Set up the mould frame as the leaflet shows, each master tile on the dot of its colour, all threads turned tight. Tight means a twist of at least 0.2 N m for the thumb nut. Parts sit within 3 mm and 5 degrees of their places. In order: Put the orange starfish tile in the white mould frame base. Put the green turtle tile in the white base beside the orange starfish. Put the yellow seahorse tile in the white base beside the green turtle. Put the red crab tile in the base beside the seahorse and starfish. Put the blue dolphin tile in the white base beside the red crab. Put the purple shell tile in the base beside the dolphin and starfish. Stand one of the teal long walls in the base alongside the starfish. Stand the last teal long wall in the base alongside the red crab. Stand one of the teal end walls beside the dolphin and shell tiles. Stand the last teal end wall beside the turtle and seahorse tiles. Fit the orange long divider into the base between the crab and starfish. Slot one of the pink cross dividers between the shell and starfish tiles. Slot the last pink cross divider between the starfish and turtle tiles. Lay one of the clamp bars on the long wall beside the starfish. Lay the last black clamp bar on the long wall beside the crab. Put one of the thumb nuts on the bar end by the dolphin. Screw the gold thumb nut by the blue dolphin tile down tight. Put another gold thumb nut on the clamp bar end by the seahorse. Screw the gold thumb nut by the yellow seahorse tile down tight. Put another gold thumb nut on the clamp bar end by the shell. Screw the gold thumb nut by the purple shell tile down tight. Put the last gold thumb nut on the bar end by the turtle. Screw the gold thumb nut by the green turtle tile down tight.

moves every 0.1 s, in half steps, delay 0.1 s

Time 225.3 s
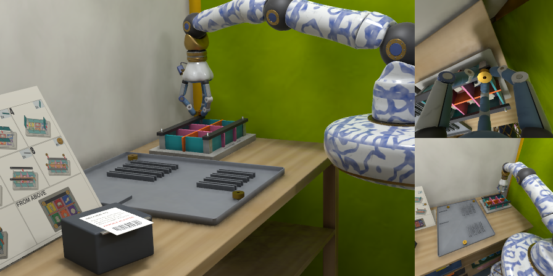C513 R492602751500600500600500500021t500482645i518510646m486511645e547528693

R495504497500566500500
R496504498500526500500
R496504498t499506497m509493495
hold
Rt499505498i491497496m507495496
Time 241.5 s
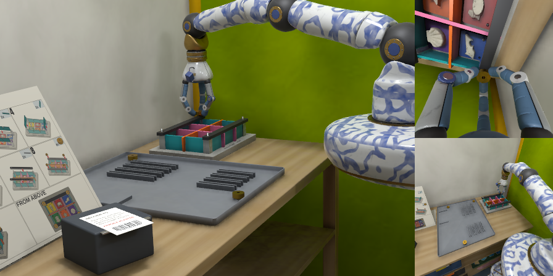C513 R492602752500600499435501576021t500481647i516509646m484509646e550529696

R496502498500610500500
R496502500500610500500
R496502500501610498500
R496502500501612498500
R496502498501612498500
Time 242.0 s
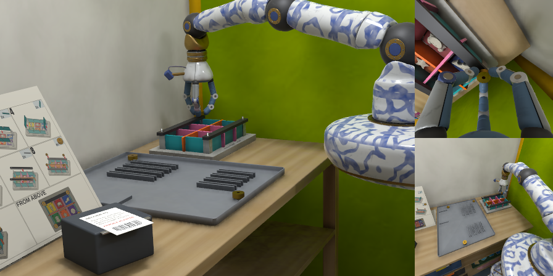C513 R492602752500600500527500596021t500481646i516509646m483509646e549529695

R496502498501610498500
R496502500501610498500
R496502500500610500500
R496502500500612500500
R496502498499610497500
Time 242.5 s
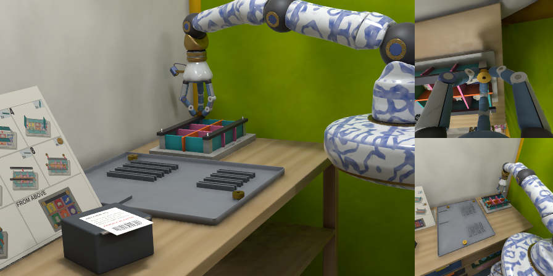C513 R492602752500600500596500529021t500482646i516510646m484510646e547529693

R496502498499604497500
R497502501501566498500
hold
R496502500500504500500
hold
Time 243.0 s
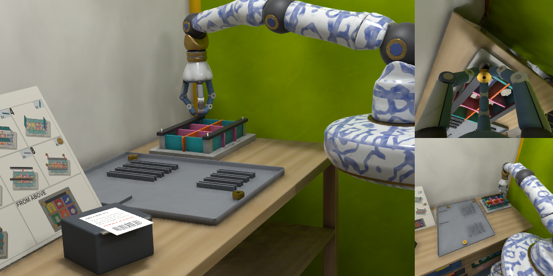C513 R492602752500600500592500462021t500482646i517509646m484510646e547530693

hold
Rt500506497i492495496m507494496
Rt500502499i497498499m503498499
Rt500499500i501500500m499500500
R498502499t500499500i501501500m499501500
Rt500498500i501501500m498501500
Rt500498500i502501500m498501500
Rt500495500i504502500m496502500
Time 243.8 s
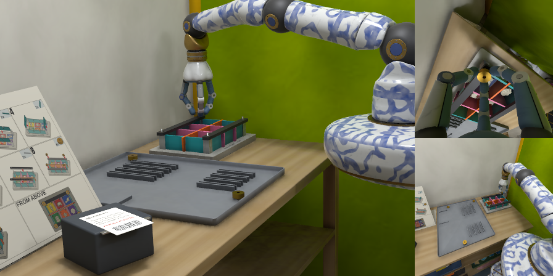C513 R492602752500600499592500462025t500480646i519511647m482511647e547530693

Rt500495500m496502500
hold
hold
R496502500500494500500
R496502500500456500500
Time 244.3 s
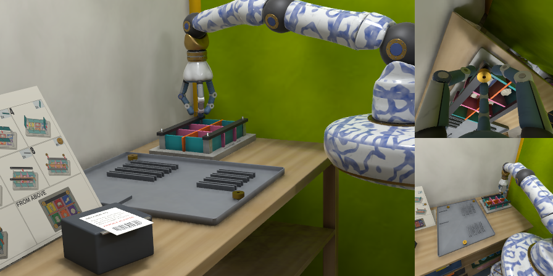C513 R492602752500600499592500462035t500474646i522513647m478513647e547530693

R497504501500416500500
R498504499500396500500
R498502499501390503500
R496502500501388503500
R496502500499390502500
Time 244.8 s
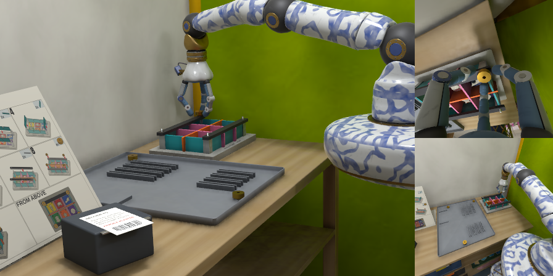C513 R492602752500600500595500530035t500474646i523513647m478513647e547529693

R496504498500390500500
R498504499500390500500
R498502499500390500500
R497504501499390502500
R496504498499390502500
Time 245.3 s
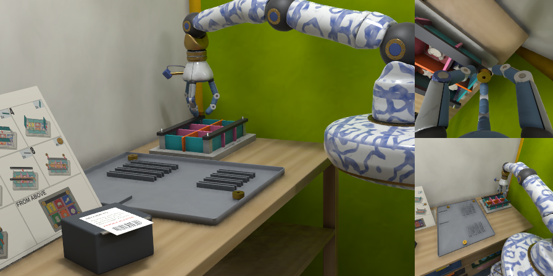C513 R492602752500600500527500596035t500474646i523513647m478513647e549529695

R496502498499390502500
R497502501500392500500
R497504501500390500500
R496504498500388500500
R496504498499388502500
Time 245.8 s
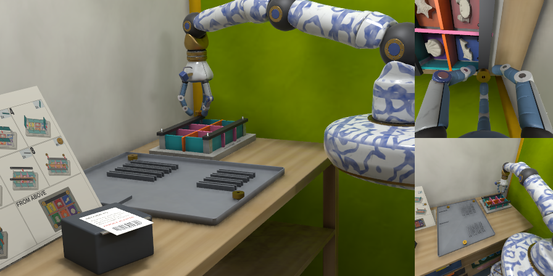C513 R492602752500600500435500576035t500474646i523513647m478513647e550529696

R497502501499390502500
R497502501500390500500
R496502498500388500500e516498512
R496504498499388502500
R497502501499390502500
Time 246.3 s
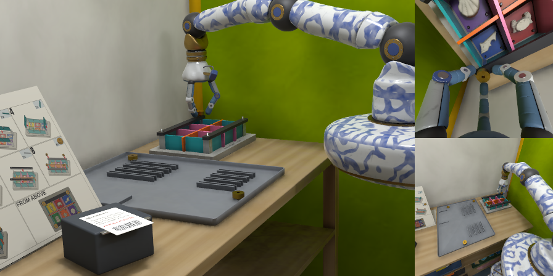C513 R492602751500600499401500487035t500474646i523513647m478513647e551529698

R496504498502390501500
R496504498502390501500
R497502501500390500500
R497502501500390500500
R496504500499390502500
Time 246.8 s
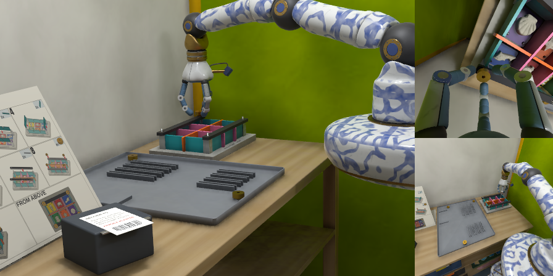C513 R492602751500600500457500410035t500474646i523513647m478513647e553529699

R496502498499390502500
R497504501500396500500
R497502501502432501500
hold
R498502499500496500500
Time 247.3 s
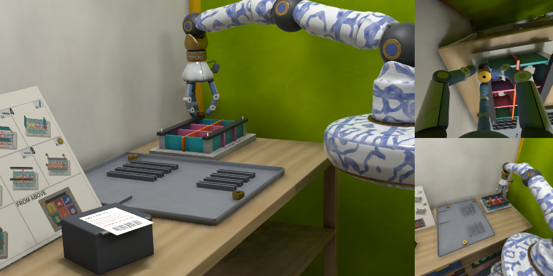C513 R492602751500600500541500409035t500474646i523513647m478513647e554530700

hold
R496504500
hold
hold
Rt500502500i497498500m503498500
